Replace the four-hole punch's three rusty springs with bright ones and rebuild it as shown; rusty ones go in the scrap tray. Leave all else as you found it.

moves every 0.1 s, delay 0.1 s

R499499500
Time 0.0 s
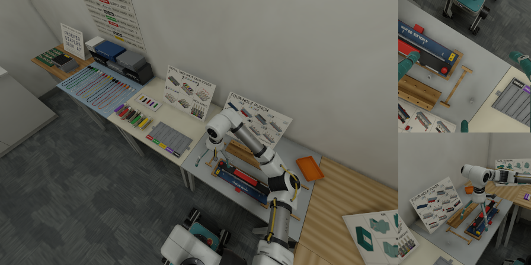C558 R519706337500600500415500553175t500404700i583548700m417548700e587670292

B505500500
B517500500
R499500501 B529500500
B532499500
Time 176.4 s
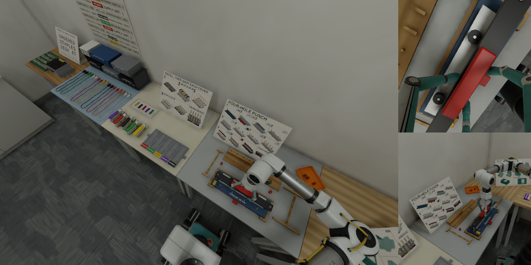C558 R562738302500600500446500416061t500483700i538527701m461527700e631667246

Rt500498500i502501500m498501500
R499496500t500498500i503501500m497501500
Rt500496500i504501500m496501500
R499495500t500487499i510502499m490502499
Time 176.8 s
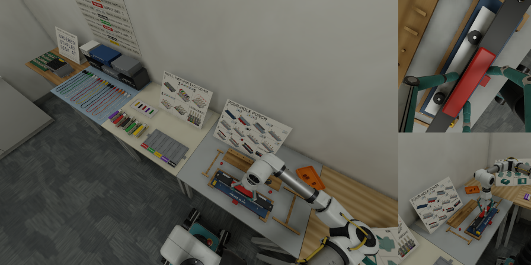C558 R563737302500600500445500416067t500480701i540529701m459529700e631667247

R499494500t500477499i513503499m486504499
R498490500t500471499i515505499m484506499
R498485500t500478500i511505499m489505500
R498481499i505502499m495502500
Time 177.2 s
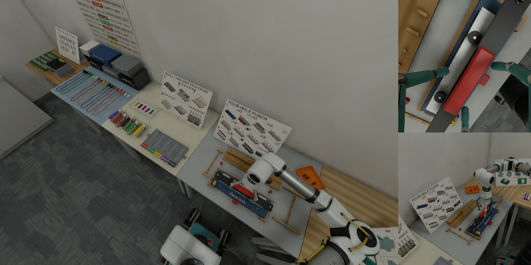C558 R563736302500600500445500416101t500456700i554532700m445533700e631666247

R499478499i500499500m500499500
R498482499i497498500m503498500
Ri496498500m504498500
Ri496498500m504498500
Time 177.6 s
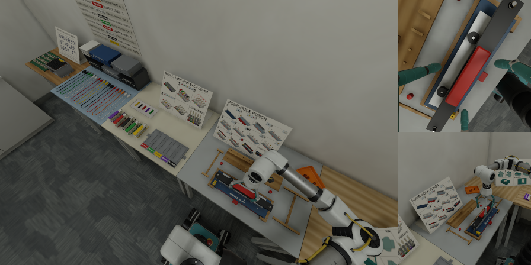C558 R562729302500600500445500416114t500445700i558534700m441534700e631663247

R499498500i496498500m504498500
Ri496497500m504498500
Ri496497500m504497500
Ri496498500m504497500
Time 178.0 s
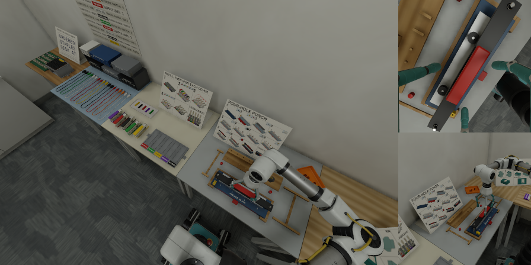C558 R562728302500600500445500416107t500445700i553531700m446532700e631663247

Ri496498500m504497500
R500498500500501500500t500503500
R503494500500503500500t500509500i494496500m506497500
R509489500500507500500t500511500i490494500m510495500
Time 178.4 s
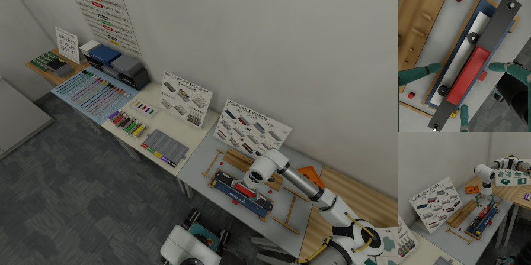C558 R563728302500600500445500416098t500446700i548528700m451528700e631663247

R520487500500512500500t500512500i490494500m510494500
R531487500500517500500t500512500i490494500m510494500
R541491500500520500500t500512500i490494500m510494500
R546495501500523500500t500513500i490494500m510494500
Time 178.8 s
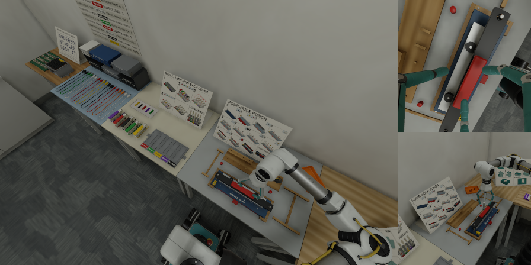C558 R569725302500600500436500423072t500460700i537522700m461522700e633661243

R549500501500524500500t500513500i490494500m511494500
R549505501500524499500t500506500i489494500m511494500
R549511501500524499500t500503499i498499499m502499499
R547517501500524499500t500511497i489493497m511494497
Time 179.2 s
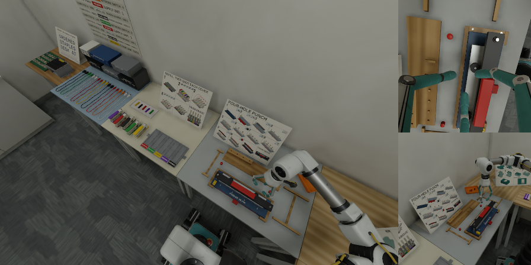C558 R585724303500600500417500444041t500476700i524514700m475515700e637661232

R544524501500524499500t500502500i497498500m503498500
R539530501501524499500e504509477
R533536500501523499500m499500502e502510483
R527540500501523499500
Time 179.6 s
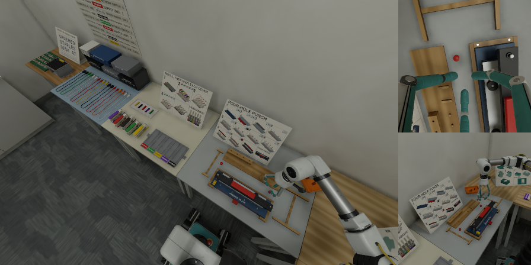C558 R600732304500600500405500469031t500479699i519510699m480511699e638664224

R519542500500522499500
R512540500500521499500
R506533500500517499500
R502524500501512500500
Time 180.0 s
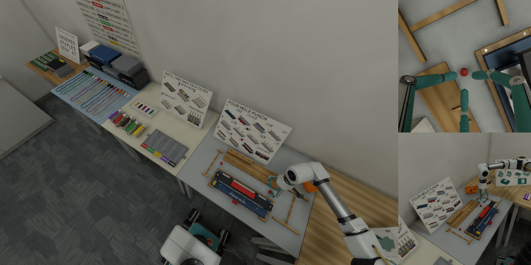C558 R608748304501600500400501497032t500478700i519511699m480511700e638668221

R500513500
hold
hold
hold
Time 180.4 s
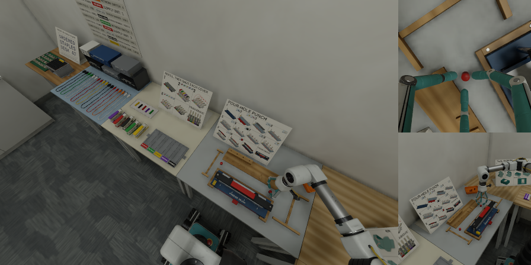C558 R609753304500600500400500505032t500478700i519511699m480511700e638671220

R498504499
R497510499
R497515499
R498516500
R499511500
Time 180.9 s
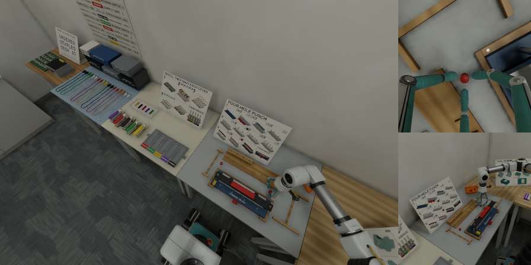C558 R609755304500600500400500505032t500478700i519511699m480511700e638673220

hold
hold
R498499499
hold
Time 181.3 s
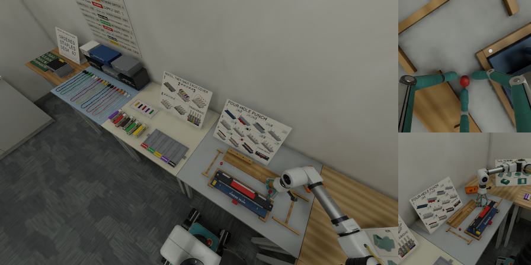C558 R609759304500600500400500505032t500478700i519511699m480511700e637674220

hold
Rt500509500i491495500m509495500
hold
Rt500509500i492496500m508496500
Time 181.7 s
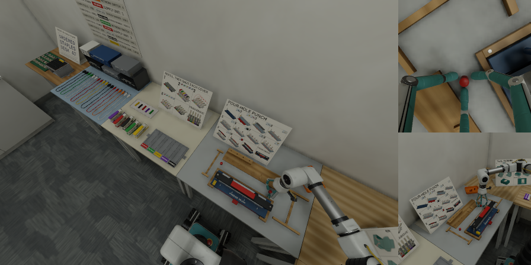C558 R609759304500600500400500505022t500483700i515508700m485508700e637674220

Rt500504500
Rt500507499i495497500m506497499
R499499500t500509498i493496499m509495497
Rt500511497i490494498m511493496
Rt500511496i488493496m513491495
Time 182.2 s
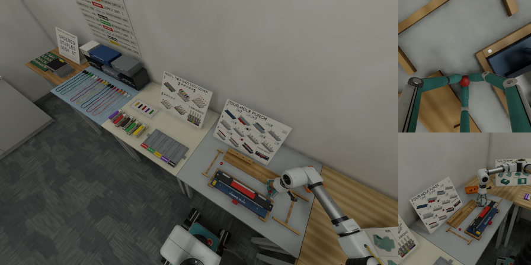C558 R609759304500600500400500505014t500488700i512507701m488508701e637674220

Rt500512495i488492494m513490494
Ri488492495m514489494
hold
hold
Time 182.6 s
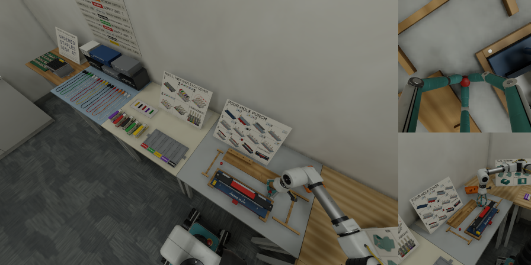C558 R609759304500600500400500505013t500489699i511507701m488508701e637674220

R498492499
R498484499
R496471496
R493460491
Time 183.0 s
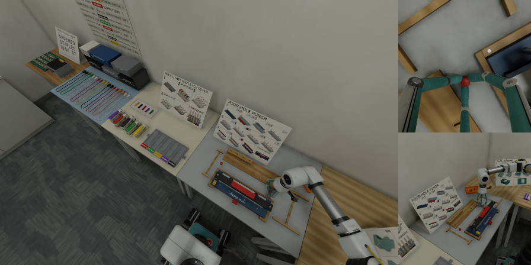C558 R608757304500600500400500505013t500489699i511507701m488507701e637673220

R488452483
R483449474499500500500e504479482
R479451467e504478478
R476456462
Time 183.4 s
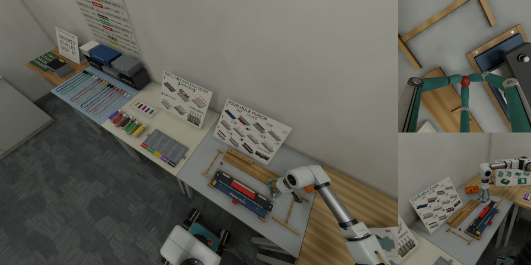C558 R605743299501600501400501505013t500489699i511507701m488507701e639668216

R474465459
R475474461
R480486468
R485496478
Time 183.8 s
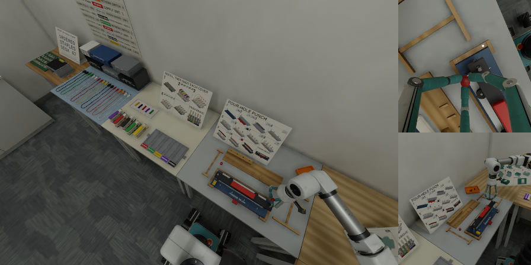C558 R598730286501600501400501505013t500489699i511507701m488507701e640662208

R491501487
hold
hold
hold
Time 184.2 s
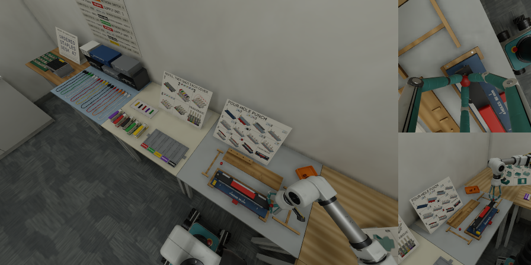C558 R594729280501600500400501505013t500489699i511507701m488507701e640662205

hold
hold
R499501500
R499504499
R499505499
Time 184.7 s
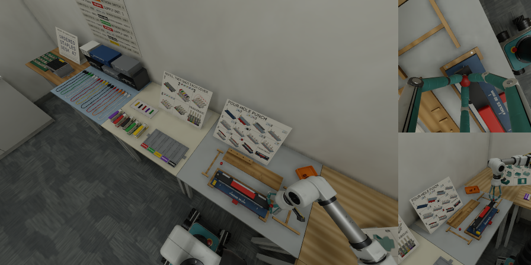C558 R594730280500600500400500505013t500489699i511507701m488507701e640662205

R499505499
R499504500
R499504500
R499504500
